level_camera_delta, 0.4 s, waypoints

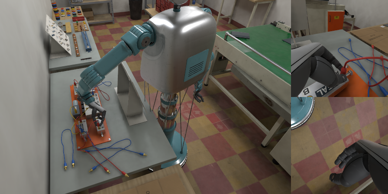R 522 1191 1289, 60 70 -39, -37 67 64, 25, tips 15 27 124, 21 67 125, 4 67 126. L -270 911 768, -2 70 -72, -100 -7 -4, 2, tips 12 -34 124, 16 -58 125, 7 -45 63. Base. Camera 1795, 1 67 75, 100 -2 0

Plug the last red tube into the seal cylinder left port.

R500500500500500500501t500500500i500500500m500500499 L501509501500500499498t502491498i501508497m500500501 B500500500
